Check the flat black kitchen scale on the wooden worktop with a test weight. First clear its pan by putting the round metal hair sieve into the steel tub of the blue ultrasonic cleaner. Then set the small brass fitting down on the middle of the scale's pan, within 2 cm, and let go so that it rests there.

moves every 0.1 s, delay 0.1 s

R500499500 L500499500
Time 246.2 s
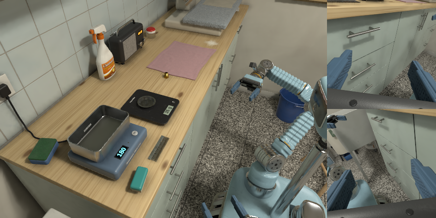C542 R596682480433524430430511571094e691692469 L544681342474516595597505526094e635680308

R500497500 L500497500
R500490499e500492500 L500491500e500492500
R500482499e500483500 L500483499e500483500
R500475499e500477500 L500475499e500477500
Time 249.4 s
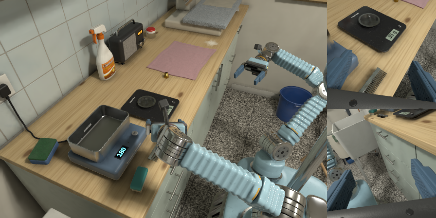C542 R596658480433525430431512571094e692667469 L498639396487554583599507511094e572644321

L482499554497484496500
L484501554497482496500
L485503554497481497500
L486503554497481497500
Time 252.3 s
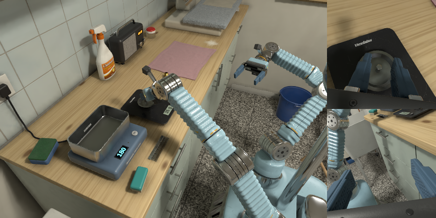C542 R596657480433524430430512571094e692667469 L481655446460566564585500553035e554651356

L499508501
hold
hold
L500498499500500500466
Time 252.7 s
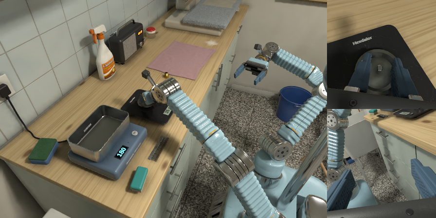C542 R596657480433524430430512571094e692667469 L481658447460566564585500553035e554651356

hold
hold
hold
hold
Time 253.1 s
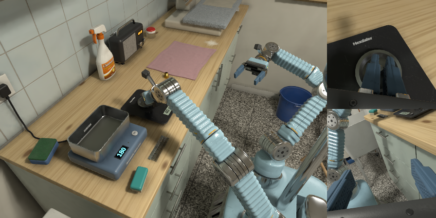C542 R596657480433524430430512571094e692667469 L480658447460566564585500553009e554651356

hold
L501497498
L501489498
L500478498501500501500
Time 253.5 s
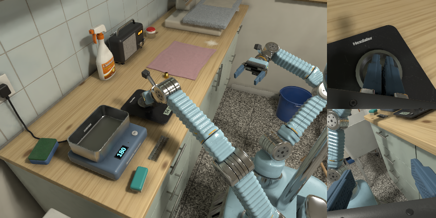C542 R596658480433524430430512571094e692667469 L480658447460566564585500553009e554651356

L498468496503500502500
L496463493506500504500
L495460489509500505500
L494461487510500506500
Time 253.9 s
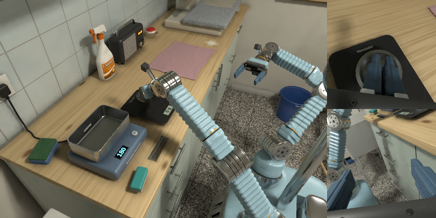C542 R596658480433524430430512571094e692667469 L479645446458561567585500553009e553652359

L495468488509500506500
L496476492506500504500
L498487495503500502500
hold
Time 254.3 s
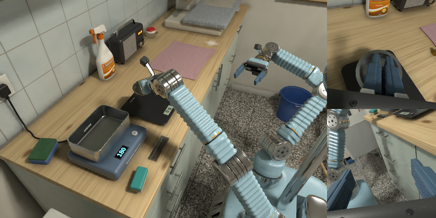C542 R596657480433524430430512571094e692667469 L477634442454551573585500553009e553652358

L501498498501500501500
hold
hold
hold
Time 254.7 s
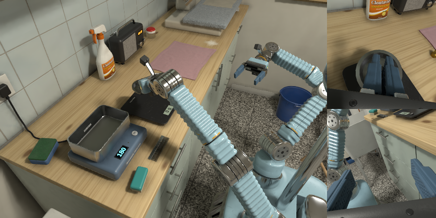C542 R596657480433524430430512571094e692667469 L477634442454550573585500553009e553652356

hold
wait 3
R489492500503502498500 L493494487501496500500
R477485501506503497500 L484490474501491501500
R463478501509505495500 L474487459502486501500
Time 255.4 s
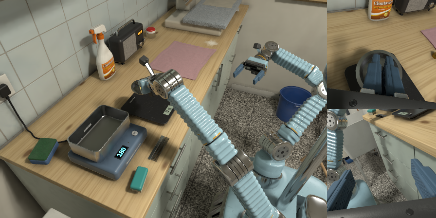C542 R592655480432529432432511573094e688664469 L474632437450549571582500558009e553651355

R457475502510506495500 L470488453502483502500
R453475503510508494500 L467491449502481502500e508495492
R451477505510509494500 L466495448501480501500e510494498
R448481509509512494500 L466497447501480501500e509496504
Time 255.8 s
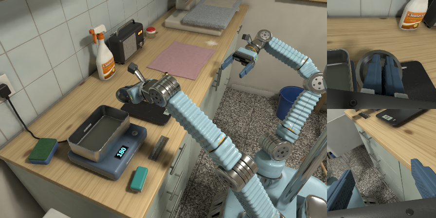C542 R574646482429544444440506580094e671653468 L461630418433547558565500576009e556649351

R446485511507513494500 L466499446500481501500e505498507
R447492514505515494500 L471503453499483500500e499502510
R445497517504517495500 L476508462498486498500e494505511
R445501519503519496500 L485517477497491494500e491507510
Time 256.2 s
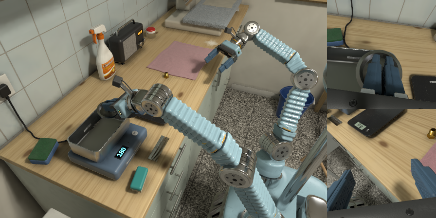C542 R551643488425554463457503590094e652646466 L449631399421547540545500589009e556649354

R447502519503519496500 L493524489496496492500e490507509
R447503519503519495500 L498527496495498490500e490508508
R447503519502519495500 L500527499496499490500e489508507
R449503519502519496500 L500522500497500492500
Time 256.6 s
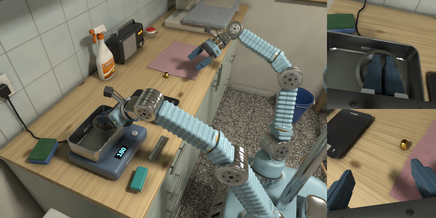C542 R529644496422561484482502598094e634644464 L446642396427559534541500591009e553652357

R453503518502518497500 L501518499497500494500
R462502515502514497500 L501514499498500495500
R473500511502510498500 L502510500498500496500
R486499506501506499500 L501505500
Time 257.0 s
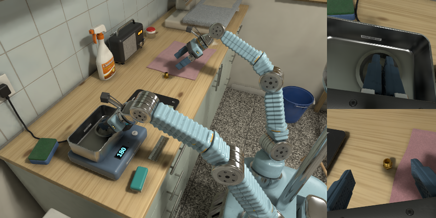C542 R513646502424565501501500600094e616646462 L446649397431565532541500591009e551653358

hold
hold
hold
hold
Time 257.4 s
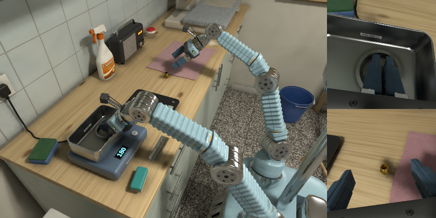C542 R512646502424565502503500600094e615646462 L446649397432566531541500591009e551654358

hold
hold
R502497499 L502499500
hold
hold
R501498500
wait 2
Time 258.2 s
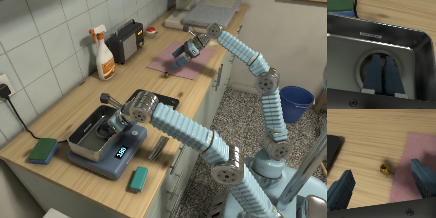C542 R512645503424565502503500600094e615646462 L446649397432566531541500591009e551653358

L501499500500500500525
hold
hold
hold
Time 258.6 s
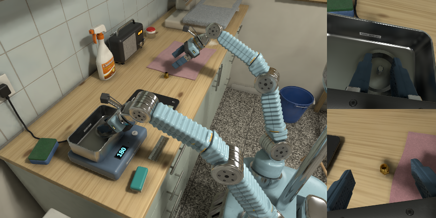C542 R512645503424565502503500600094e615646462 L446649397432566531541500591034e551653358

R498502499500500500462 L502493498501500502500
R492508500 L506481496503500505500
R486515500500501499500 L511470494504500507540
R481520501500501498500 L517465491503500508540
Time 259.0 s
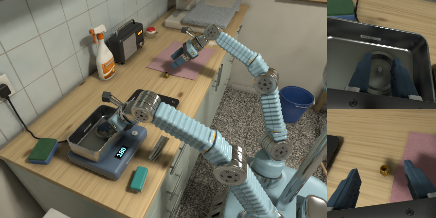C542 R509649503425566503504500600058e613647462 L448643396428561533541499591035e555651356

R481521501 L525468489502500506540e527485489
R485519501501500499500 L537471484501500503540e536482486
R490516501 L546474480501500501531e542481484
R493513500 L548476478500500499500e540485483
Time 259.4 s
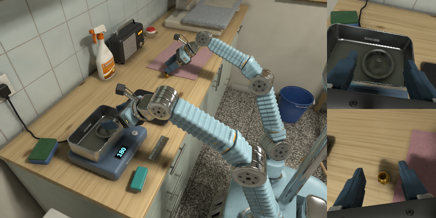C542 R502657503426567503504499600056e609649462 L461631390425556534541500591093e569643350

R495512500 L543481480e533490486
R496512499 L534485484e525493490
R498509499 L523490489e517496495
R499504500500500500500 L512495495
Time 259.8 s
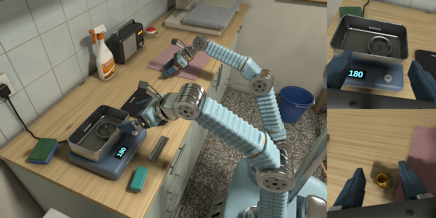C542 R500663503426567503504500600056e609648462 L475625383425557534542500591094e580640345

R500500500
hold
R501498499500500500460
R501498500500500500460
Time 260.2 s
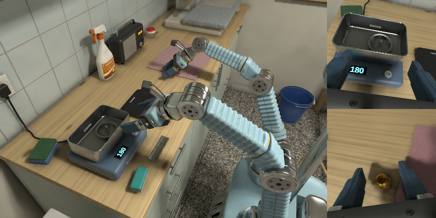C542 R500663503426567503504500600052e609648462 L476625383425557534541500591094e581640345

R501498500500500500460
R501498499500500500462
R501498499
hold
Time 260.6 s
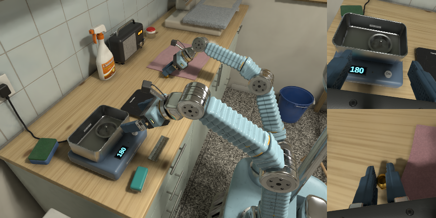C542 R500663503426568503504500600018e609648462 L476625383425557534541500591094e581640345

R501494500
R501486499
R500479496
R497474491
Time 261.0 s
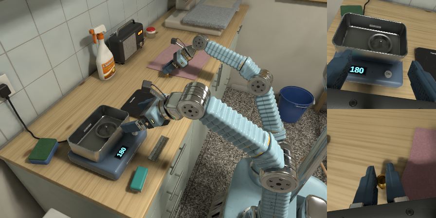C542 R500659503426568503504500600018e606649462 L476625383425557534541500591094e581640345

R496474488
R496479488
R498486492
hold
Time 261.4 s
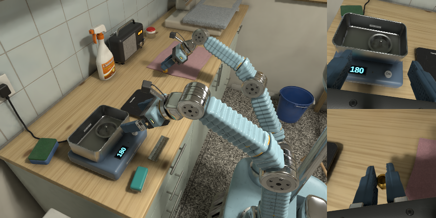C542 R498651499426568503504500600018e601652461 L476625383425557534541500591094e581640345

hold
hold
hold
R497498486500498501500
R491497473500495502500
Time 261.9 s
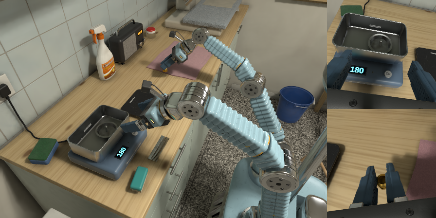C542 R498651499426567503504500600018e601651461 L476625383425557534541500591094e581640345

R486496459500492502500
R483497452500490502500
R482497447499489502500 L501499499
R482496446499489503500
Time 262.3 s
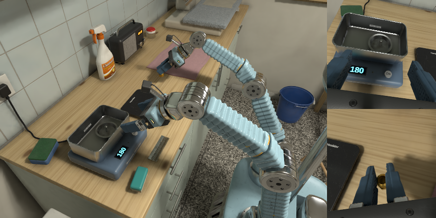C542 R492650482425566494492500600018e600650456 L476625383425557534541500591094e581640345

R482496446499489503500
R482496446499489503500
R482496446499489502500
R483497450500489502500
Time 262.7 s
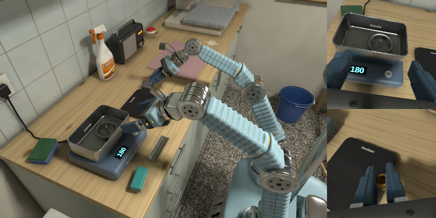C542 R484649460424563482477501597018e595652451 L476626383425557534541500591094e581640345

R487504459500491500500
R490512470501494497500
R495516484502497496500
R499518494502498495500
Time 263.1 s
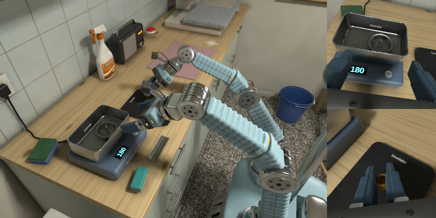C542 R478652445428564475467500594018e588655447 L476626383425557534541500591094e581640345

R502514500
R502511501
R502505500
R501501500
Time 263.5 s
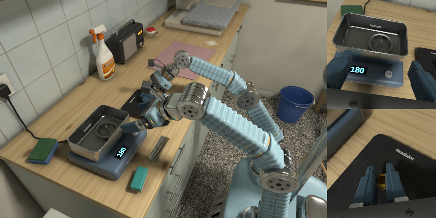C542 R478658444431567474466500594018e590654447 L476626383425557534541500591094e581640345

hold
hold
hold
R501499500500500500538
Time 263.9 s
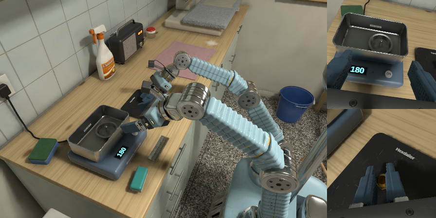C542 R478658444431567474466500594018e590654447 L476626383425557534541500591094e581640345

hold
hold
hold
hold
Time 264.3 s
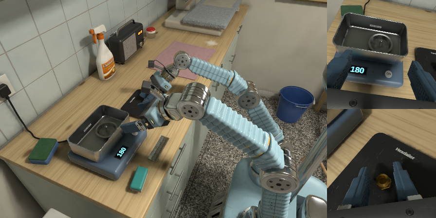C542 R478659444431567474466500594054e590654447 L476626383425557534541500591094e581640345

hold
R505493502
R512484504
R519477507500501500538
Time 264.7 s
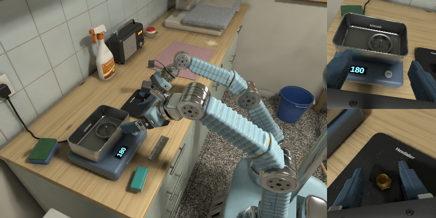C542 R479657445431567474466500594056e591653447 L476626383425557534541500591094e581640345

R524473508
R529472510500500500500
R536471512
R539471514
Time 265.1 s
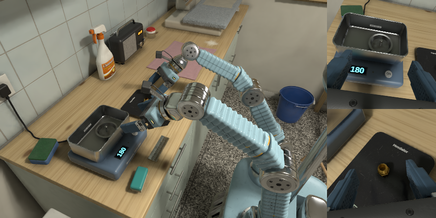C542 R489647448430567475466500594093e597650449 L476626383425557534541500591094e581640345

R539471514
R534475513
R527482509
R517488506
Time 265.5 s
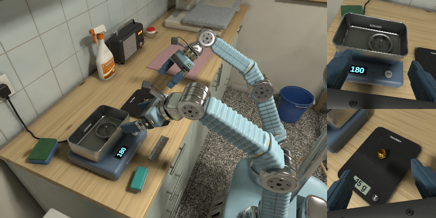C542 R504637454430567475466500594094e605647451 L476626383425557534541500591094e581640345

R508494502
R502498500
hold
hold
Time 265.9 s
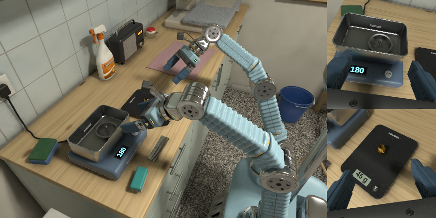C542 R506635455430567475466500594094e606646452 L476626383425557534541500591094e581640345

hold
hold
hold
hold
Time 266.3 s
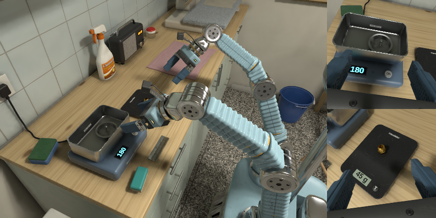C542 R506635455431567475466500594094e606646452 L476626383425557534541500591094e581640345

hold
hold
hold
hold
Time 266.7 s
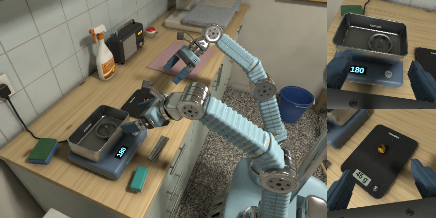C542 R506635455431567475466500594094e606646452 L476626383425557534541500591094e581640345

done
